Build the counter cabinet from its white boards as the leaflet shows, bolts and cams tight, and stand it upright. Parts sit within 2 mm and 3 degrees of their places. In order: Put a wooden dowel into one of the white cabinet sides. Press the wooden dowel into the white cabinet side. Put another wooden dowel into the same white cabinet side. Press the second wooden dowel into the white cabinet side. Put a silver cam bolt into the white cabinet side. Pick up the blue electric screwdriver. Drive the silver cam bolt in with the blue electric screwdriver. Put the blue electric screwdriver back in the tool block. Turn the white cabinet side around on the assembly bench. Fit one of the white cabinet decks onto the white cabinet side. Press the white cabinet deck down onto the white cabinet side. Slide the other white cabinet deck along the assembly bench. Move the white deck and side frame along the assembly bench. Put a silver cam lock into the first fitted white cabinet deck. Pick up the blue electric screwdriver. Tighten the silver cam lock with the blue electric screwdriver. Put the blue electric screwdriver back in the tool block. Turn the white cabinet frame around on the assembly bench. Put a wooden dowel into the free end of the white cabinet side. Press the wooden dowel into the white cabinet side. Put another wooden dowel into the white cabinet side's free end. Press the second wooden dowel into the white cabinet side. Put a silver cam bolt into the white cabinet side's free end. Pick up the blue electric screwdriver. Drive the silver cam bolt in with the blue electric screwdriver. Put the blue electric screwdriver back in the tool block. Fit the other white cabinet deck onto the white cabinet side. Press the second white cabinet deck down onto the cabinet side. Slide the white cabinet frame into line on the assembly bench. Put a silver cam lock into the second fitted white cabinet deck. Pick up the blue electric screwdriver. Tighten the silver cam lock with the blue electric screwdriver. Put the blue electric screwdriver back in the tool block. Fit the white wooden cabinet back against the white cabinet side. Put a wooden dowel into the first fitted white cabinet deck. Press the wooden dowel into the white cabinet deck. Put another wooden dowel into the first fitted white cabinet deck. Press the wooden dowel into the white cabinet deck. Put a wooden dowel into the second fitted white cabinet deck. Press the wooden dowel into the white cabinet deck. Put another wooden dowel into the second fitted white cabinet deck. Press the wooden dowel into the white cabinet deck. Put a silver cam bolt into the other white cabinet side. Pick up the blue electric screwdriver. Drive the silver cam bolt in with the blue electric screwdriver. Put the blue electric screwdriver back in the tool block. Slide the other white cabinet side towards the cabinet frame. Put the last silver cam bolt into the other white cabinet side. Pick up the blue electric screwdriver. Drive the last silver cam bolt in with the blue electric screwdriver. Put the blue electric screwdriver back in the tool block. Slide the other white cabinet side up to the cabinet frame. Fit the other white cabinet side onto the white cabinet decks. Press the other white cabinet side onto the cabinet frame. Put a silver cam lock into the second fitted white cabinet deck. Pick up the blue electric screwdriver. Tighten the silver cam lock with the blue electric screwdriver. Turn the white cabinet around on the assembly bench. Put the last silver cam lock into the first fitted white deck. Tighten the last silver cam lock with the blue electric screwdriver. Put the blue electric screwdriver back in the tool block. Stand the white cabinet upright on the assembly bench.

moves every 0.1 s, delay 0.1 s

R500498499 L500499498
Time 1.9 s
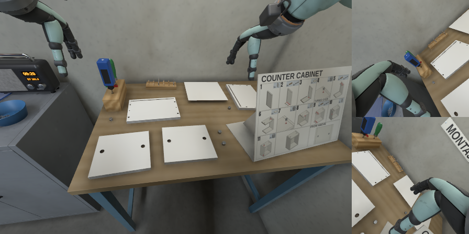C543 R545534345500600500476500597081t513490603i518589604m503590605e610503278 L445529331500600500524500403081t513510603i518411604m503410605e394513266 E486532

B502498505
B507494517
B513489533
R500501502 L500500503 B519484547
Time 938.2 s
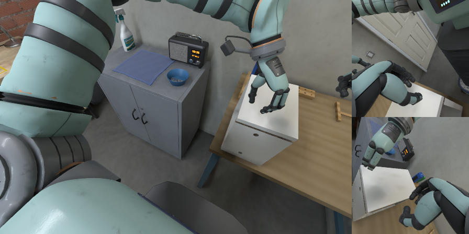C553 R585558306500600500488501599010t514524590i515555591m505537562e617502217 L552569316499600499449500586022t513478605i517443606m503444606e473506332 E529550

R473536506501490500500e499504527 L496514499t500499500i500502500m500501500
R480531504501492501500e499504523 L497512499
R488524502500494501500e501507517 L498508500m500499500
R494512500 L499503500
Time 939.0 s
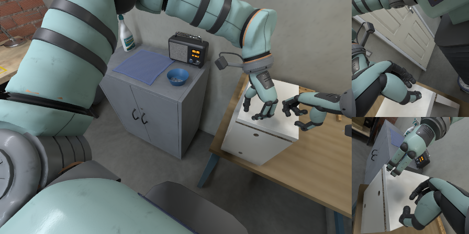C553 R575575309500600500473500596010t514524590i515555591m505537562e617504228 L551576316500600500449500586018t513476605i517446605m503446605e473509334 E529550

hold
R499499500
R498499501
hold
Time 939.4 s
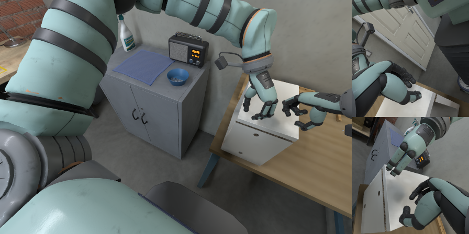C553 R575576309500600500473500596010t514524590i515555591m505537562e617504228 L551575316500600500449500586018t513476605i517446605m503445605e473509334 E529550

hold
hold
R500503499 L499504499
R500508499 L499509499
R501511499 L500511500
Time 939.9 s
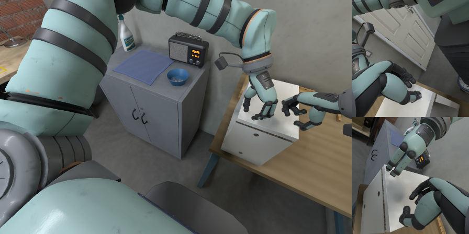C553 R575577309500600500473500596010t514524590i515555591m505537562e617505229 L551577316500600500449500586018t513476605i517446605m503445605e473510334 E529550

R500511499 L500511500
R499509499 L499509499
R499506499 L498506499
R499505499 L499508499
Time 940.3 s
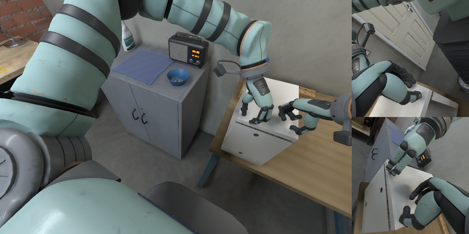C553 R576582309500600500473500596010t514524590i515555591m505537562e618507230 L552581317500600500449500586018t513476605i517446605m503446605e474511335 E529550

R499506500 L499510499
R500506500 L499512500
R500505500 L499514500t501500500
R500504501 L500515500
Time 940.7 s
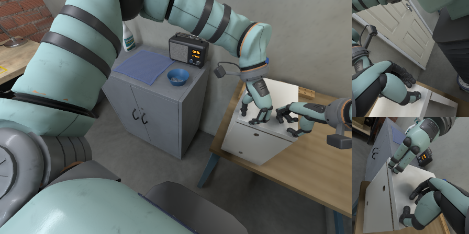C553 R576585309500600500473500596010t514524590i515555591m505537562e619509232 L552582317500600501448499586018t512476604i517446605m503446605e475512336 E529550

R501498501 L500499501500500500500m500499501
L500498501
R500497500
hold
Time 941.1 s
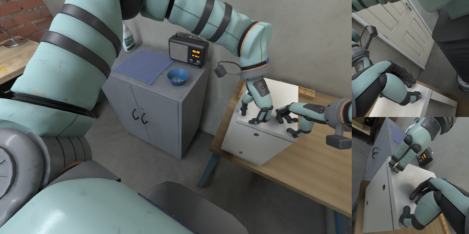C553 R576585309500600500473500596010t514524590i515555591m505537562e618508231 L552582317499600501449499586018t513476604i517446605m504446605e474511335 E529550

hold
R498494499 L498493498i501499500
R499489499 L499486500
R499485500 L501479504500496500500
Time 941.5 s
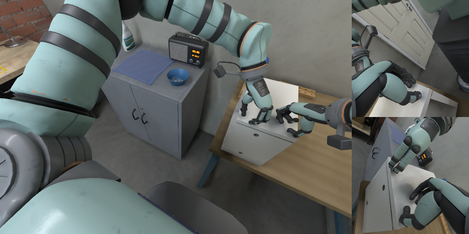C553 R576583309500600500473500596010t514524590i515555591m505537562e618507230 L552580317500600501448499586019t513476604i518445605m503445606e474510334 E529550

R500483501 L504478509500491500500
R503483507500502500500 L508485518500485500500
R507485514500503500500 L511494526500479499500
R512491521500504500500 L512498530500475499500
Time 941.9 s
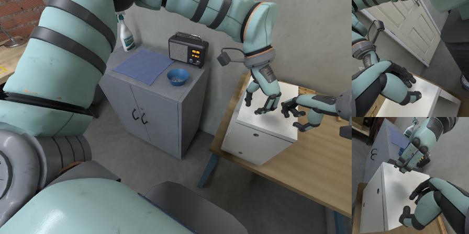C553 R577576312499600500475500597010t514524590i515555591m505537562e617505230 L555573323499600501434499576019t513476604i518445605m503445606e473508334 E529550

R515496527500506499500 L513499531500475500500
R516498528500507499500 L513500530500475500500
R516497528501506500500 L513499529500475499500
R516497527501506500500e494503520 L513499528501475499500
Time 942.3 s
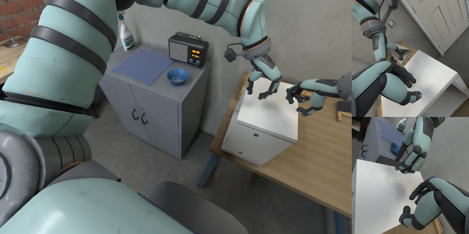C553 R584575323500600499483501599010t514524590i515555591m505537562e615507237 L561573336499600500411500546019t513476604i518445605m503445606e475507332 E529550

R516497527501506499500 L513499528501475499500
R516497527501506499500 L513499529501475499500
R516497528501506500500 L513500529501475500500
R516497528501507500500 L514500529501475500500
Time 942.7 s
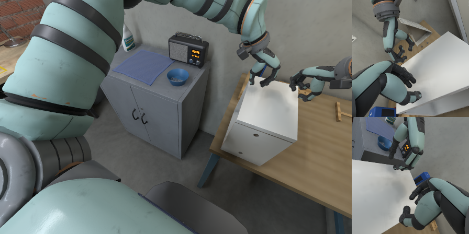C553 R592574335500600500492500600010t514524590i515555591m505537562e613509246 L567574349500600500400500510019t513476604i518445605m503445606e481506329 E529550

R516498527500507499500 L514499528501476499500
R513497523501505499500 L511499523500479499500
R509497516501504499500 L507499517501484500500
R504497508 L503498508501492500500
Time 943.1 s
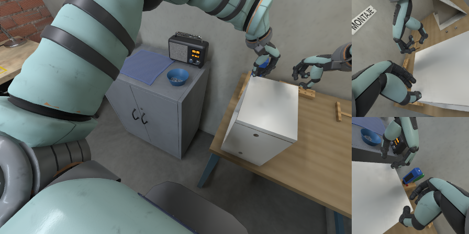C553 R598574346500600500500500600010t514524590i515555591m505537562e610513253 L573574361500600499403500477019t513476604i518445605m503445606e489506324 E529550

hold
hold
hold
R499499499
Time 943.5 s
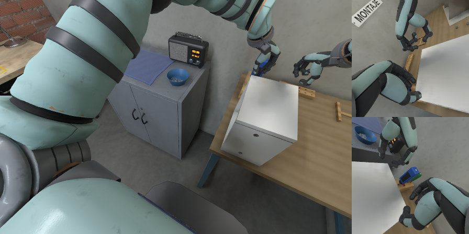C553 R599574348500600500502500600010t514524590i515555591m505537562e610513253 L574574362500600500404500473019t513476604i518445605m503445606e489506324 E529550

L498500499
hold
L498499499
hold
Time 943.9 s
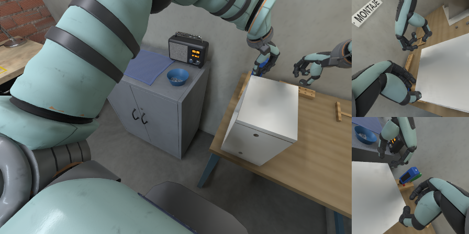C553 R599574348500600500502500600010t514524590i515555591m505537562e610513253 L573574362500600500404500473019t513476604i518445605m503445606e489506324 E529550

hold
Lt503499500i500497501
Lt523489498i501481501m500490503
Lt539473488i502458493m500462502
Lt540458474i503447483m500445494
Lt520450463i503453476m500441480
